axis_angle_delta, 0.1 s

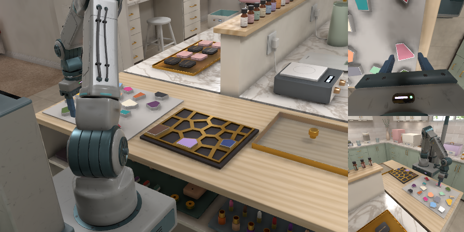R 343 402 44, 0 -1 -100, -99 -13 0, 65. Camera -382 -544 609, 71 53 -47, 57 -82 -5

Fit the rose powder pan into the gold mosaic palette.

position: 0.0 0.0 -0.2; rotation: 1.00 -0.09 -0.02 0.1
